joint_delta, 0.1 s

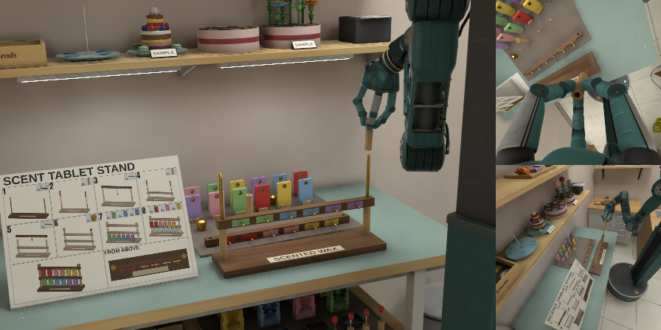R joints 43 12 142 47 -110 156, 385 -137 325, 24 6 -97, -93 -26 -25, 12, tips 0 -13 152, 13 7 152, -13 8 151. Torso joints 784. Base. Camera -725 952 667, 81 -52 -28, -55 -83 -3

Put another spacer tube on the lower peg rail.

R494505491491495500488t500506497i490495495m509495494 B500500500
